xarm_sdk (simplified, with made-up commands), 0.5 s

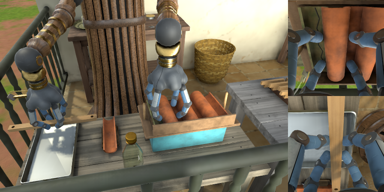R 521 -310 57, 0 0 -100, -70 71 0, 35, tips 0 -28 178, 27 2 177, 1 27 178, -27 -1 177. L 631 135 143, 9 0 -100, -70 71 -6, 81, tips 0 50 179, 50 0 179, 0 -50 179, -50 0 179. Camera 1202 -33 655, -79 12 -60, 17 99 -3
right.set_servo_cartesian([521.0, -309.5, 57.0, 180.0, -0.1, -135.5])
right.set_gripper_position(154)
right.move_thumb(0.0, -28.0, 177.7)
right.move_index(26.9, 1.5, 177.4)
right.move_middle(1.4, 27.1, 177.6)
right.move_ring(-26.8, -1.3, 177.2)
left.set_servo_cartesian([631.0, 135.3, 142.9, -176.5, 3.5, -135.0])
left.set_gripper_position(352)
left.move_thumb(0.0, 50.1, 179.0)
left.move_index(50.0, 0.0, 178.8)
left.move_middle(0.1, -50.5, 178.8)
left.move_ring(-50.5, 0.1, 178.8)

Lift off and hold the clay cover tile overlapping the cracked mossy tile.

right.set_servo_cartesian([521.2, -309.5, 45.6, 180.1, 0.1, -135.5])
right.set_gripper_position(90)
right.move_thumb(1.0, -15.2, 170.9)
right.move_index(12.1, -10.5, 169.4)
right.move_middle(-9.3, 11.9, 169.5)
right.move_ring(-13.7, 9.5, 170.1)
left.set_servo_cartesian([631.3, 134.7, 135.6, -176.5, 3.5, -135.0])
left.set_gripper_position(243)
left.move_thumb(0.0, 40.9, 177.9)
left.move_index(41.0, 0.6, 177.5)
left.move_middle(0.3, -41.3, 177.5)
left.move_ring(-41.6, 0.2, 177.4)
